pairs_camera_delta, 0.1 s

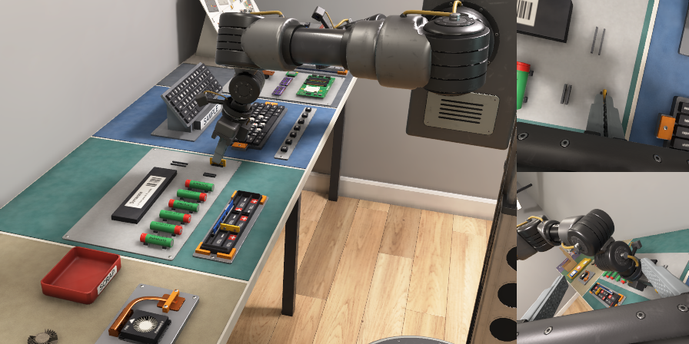R 75 -260 1510, -78 35 -52, -56 -2 83, 110. L -97 -37 1579, -34 77 53, 29 -45 84, 2. Camera 745, 2 -88 -48

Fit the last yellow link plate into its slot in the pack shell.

R: position x=+0 y=+0 z=+0 | L: position x=+0 y=-8 z=-5 grip=-2
